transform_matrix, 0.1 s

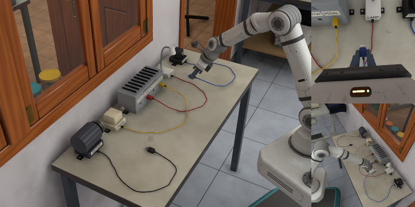R 671 111 839, 43 21 -88, 44 -90 0, 19. Camera -548 1255 1925, 64 -48 -60, -60 -80 -1
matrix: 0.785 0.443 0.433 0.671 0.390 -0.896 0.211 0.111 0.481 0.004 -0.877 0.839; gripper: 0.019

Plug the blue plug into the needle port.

matrix: 0.792 0.435 0.428 0.657 0.381 -0.900 0.211 0.166 0.478 -0.004 -0.879 0.843; gripper: 0.000
